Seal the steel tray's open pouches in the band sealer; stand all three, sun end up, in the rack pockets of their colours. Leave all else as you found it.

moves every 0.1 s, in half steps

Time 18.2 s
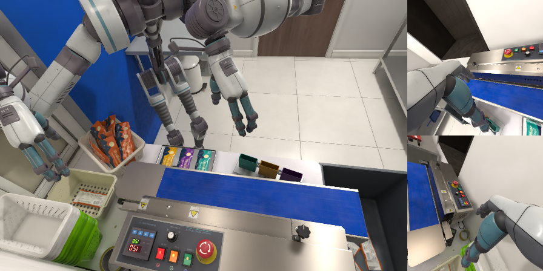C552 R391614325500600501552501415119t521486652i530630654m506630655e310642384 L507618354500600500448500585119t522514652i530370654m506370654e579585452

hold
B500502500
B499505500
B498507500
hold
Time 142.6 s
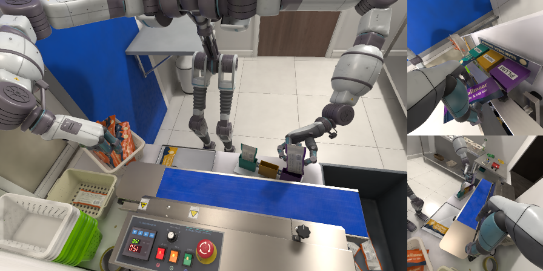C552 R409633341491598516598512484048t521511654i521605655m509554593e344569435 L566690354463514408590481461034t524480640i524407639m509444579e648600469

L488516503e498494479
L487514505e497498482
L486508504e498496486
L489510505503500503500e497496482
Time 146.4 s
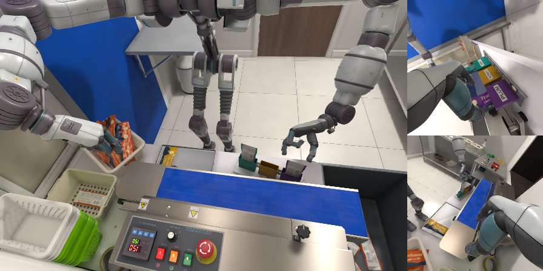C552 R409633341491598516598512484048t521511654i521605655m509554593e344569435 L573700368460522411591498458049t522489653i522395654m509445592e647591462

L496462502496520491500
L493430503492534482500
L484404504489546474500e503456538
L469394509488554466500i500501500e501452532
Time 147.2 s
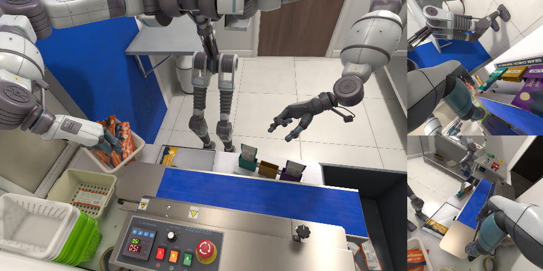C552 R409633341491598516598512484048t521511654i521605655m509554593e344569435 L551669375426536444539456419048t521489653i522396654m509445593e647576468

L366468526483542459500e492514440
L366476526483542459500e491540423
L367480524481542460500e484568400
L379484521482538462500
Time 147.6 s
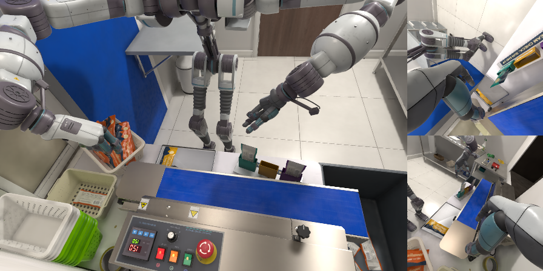C552 R409633342491598516598512484048t521511654i521605655m509554593e344569435 L522665381424552461498439421048t521489653i522396654m509445593e645583452

L391488516486532467500
L401494513488528471500
L407502511488526471500
L410508508488526472500e415602371
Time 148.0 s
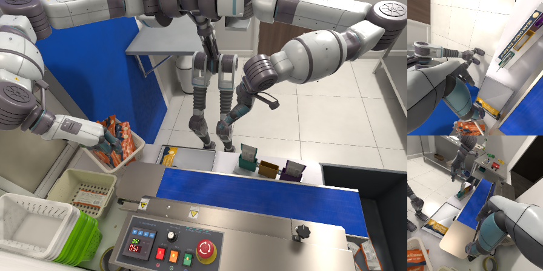C552 R409633341491598516598512484048t521511654i521605655m509554593e344569435 L502665384430565471469435431048t521489653i522396654m509445593e634605426

L410514508488526472500e400586371
L407520507490526472500e386558368
L405526507490526472500e373528369
L404528508489528470500e361498372
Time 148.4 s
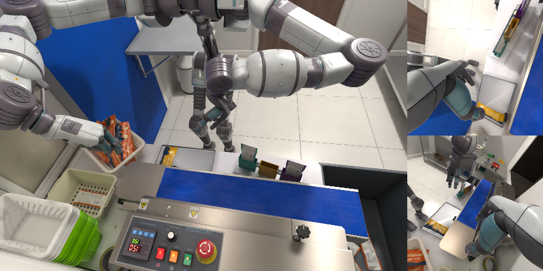C552 R409634341491598516598512484048t521511654i521605655m509554593e344569435 L483670386439576479444439444048t521489653i522396654m509445593e611618398

L402528509489528468500e345474375
L397528509489530468500e331454383
L399528508489530468500e324464403
L400524510489528468500e320484424
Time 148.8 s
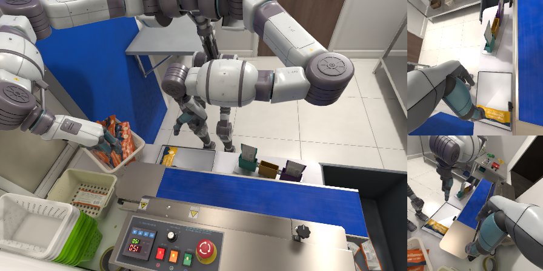C552 R409633341491598516598512484048t521511654i521605655m509554593e344569435 L462676387454587484420451464048t521489653i522396654m509445593e577611374

L401526513489528468500e318500445
L399528512489530468500e318502460
L399528512489532468500e316496476
L407540516488534466500e316464487
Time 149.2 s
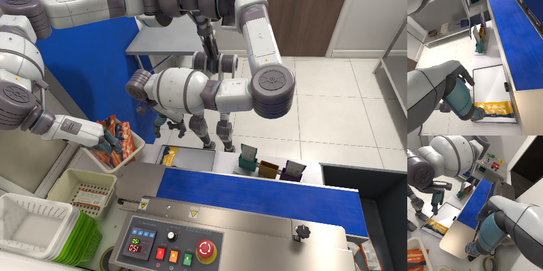C552 R409634341491598516598512484048t521511654i521605655m509554593e344569435 L442682390473595485405471488048t521489653i522396654m509445593e538611365

L419552515488534466500e319432498
L437560509488534466500e331424511
L454568509489534468500e353456523
L470556506492526475500e395490525
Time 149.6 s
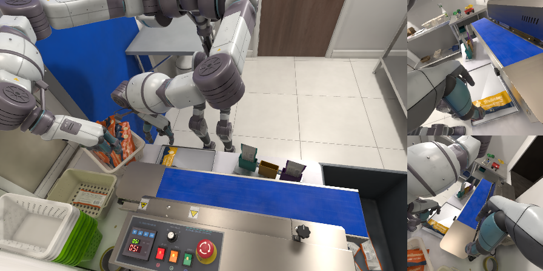C552 R408633342491598516598512484048t521511654i521605655m509554593e344569435 L430696392493598481401495514048t521489653i522396654m509445593e502599366

L482538503494518485500
L494520500497510493500
L498508501
hold
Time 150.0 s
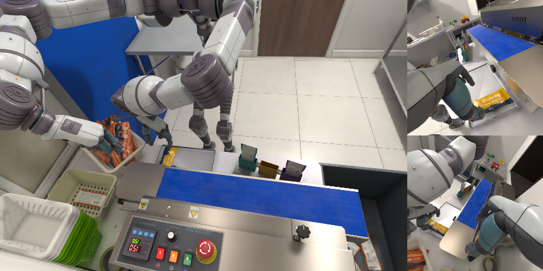C552 R409633341491598516598512484048t521511654i521605655m509554593e344569435 L429700392497598480402501520048t521489653i522396654m509445593e493600369

hold
L502514495
L503530486
L502552475
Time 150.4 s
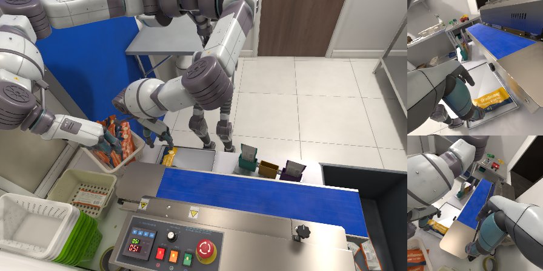C552 R409633342491598516598512484048t521511654i521605655m509554593e344569435 L429704390497598480402501520048t521489653i522396654m509445593e494602369

L500566465
L502574464500498500500
L503570466
L501558478
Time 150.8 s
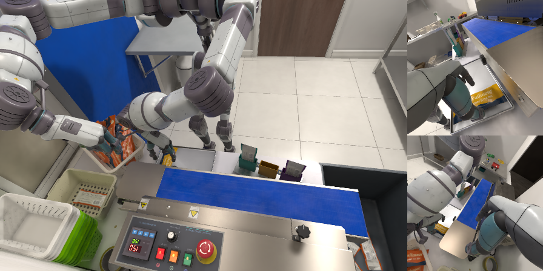C552 R409634341491598516598512484048t521511654i521605655m509554593e344569435 L429719383497598480402501519048t521489653i522396654m509445593e494610370

L502544488
L501534497
L500530500
L500524500
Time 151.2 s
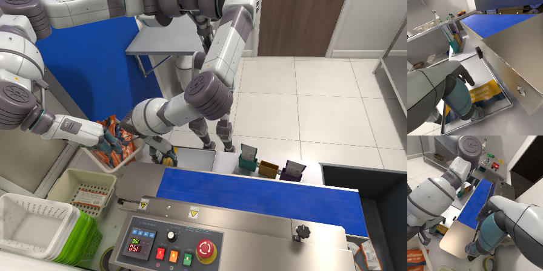C552 R409633341491598516598512484048t521511654i521605655m509554593e344569435 L429726382497598480402500519047t522488653i522396654m509445593e493615371

L500516500
hold
Lt500501500
Lt499501501
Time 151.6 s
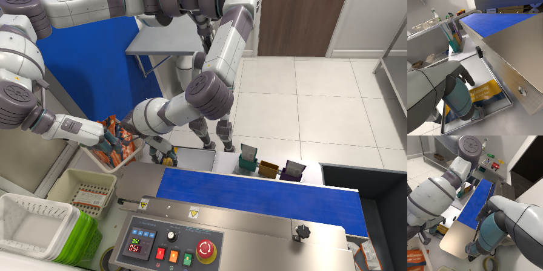C552 R409633342491598516598512484048t521511654i521605655m509554593e344569435 L429726382496598480402500519047t522488653i522396654m509445593e493615371

Li499499501
Lt499500500i499502497
Lt500497494i500505492
L500514500t500495492
L501512502t500495493i502504492
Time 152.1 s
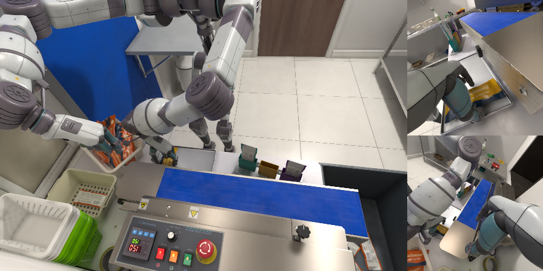C552 R409634342491598516598512484048t521511654i521605655m509554593e344569435 L429727382495598480402499519043t522487648i522401648m509445593e493616371

Lt500495495i502504492
L503504501t501494491i502504492
L502506499t500497496i501504492
L500506500t500500499i500501499
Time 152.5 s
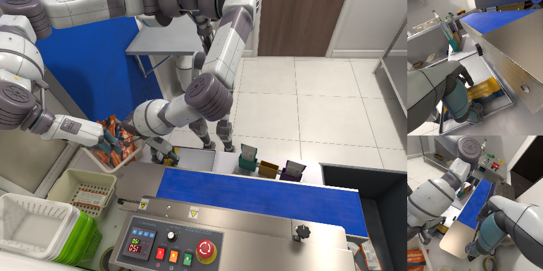C552 R409633341491598516598512484048t521511654i521605655m509554593e344569435 L430728382497598480402500519035t523480640i524405638m509445593e493617371

L498506501t499498502i500504501m500500499
Lt500494501i500505502m500501496
Lt500495500
L500504500t500496500i501504500m500500496
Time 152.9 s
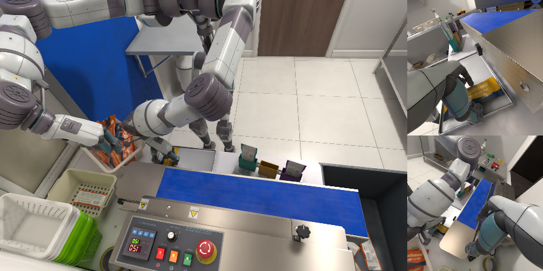C552 R409633342491598516598512484048t521511654i521605655m509554593e344569435 L429728382497598480402501519035t523481642i524405639m509446589e492617371

Lm500500497
L500504500i500504500
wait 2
L500502500
hold
L500500500
Lt500495500i501505499m500499499
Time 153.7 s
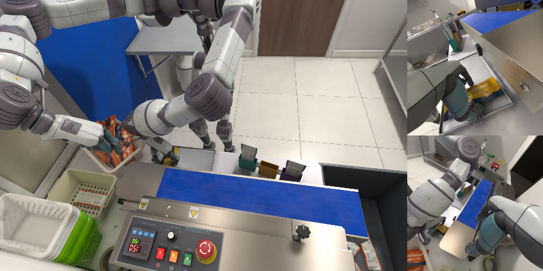C552 R409633341491598516598512484048t521511654i521605655m509554593e344569435 L430728383497598480402501519035t523481642i523405640m509446586e492617371

L500498500
Lt500494499i501506498m500500498
L500496500
L500496500t500493499i501507499m500500497
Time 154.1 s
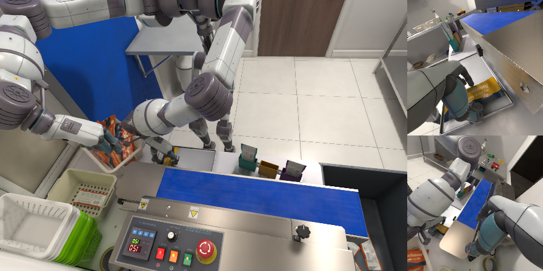C552 R409633341491598516598512484048t521511654i521605655m509554593e344569435 L430727383497598480402501519032t523479642i524407639m509446584e493616371

L498492501t500493499i501507499m500499497
L498490501t500493499m500499497
L500480504t500492498i501508497
L504472509t501491498m500500498
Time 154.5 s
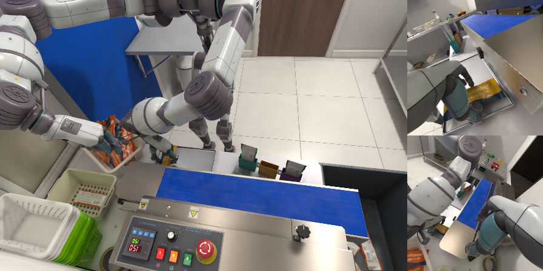C552 R409633341491598516598512484048t521511654i521605655m509554593e344569435 L429724383497598480402501519033t522479642i524408639m509445581e493615371

L507464521m500500498
L509458531500498500500
L510446533502496504500
L512430529501494508500
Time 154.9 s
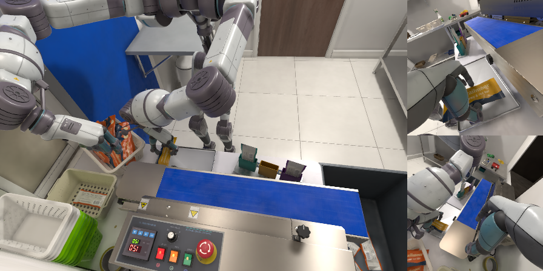C552 R409633341491598516598512484048t521511654i521605655m509554593e344569435 L431714389495598480401498517033t523479642i524408639m509445579e495610369

L517412519503488512500
L522398506506484515500
L539398490509476522500
L561408479511470530500e644446476
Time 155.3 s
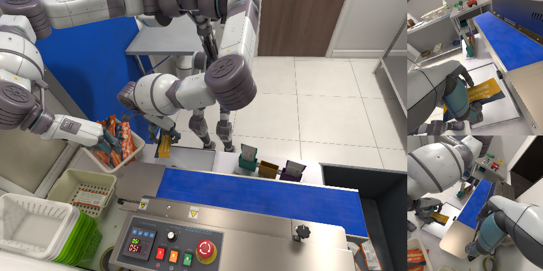C552 R408633341491598516598512484048t521511654i521605655m509554593e344569435 L437693390484597482401484503033t523479642i524408639m509445579e510600365

L577428467513466536500e669446485
L584442462514466538500e684460498
L586450462514466538500e691482515
L586450462513468536500e691494530
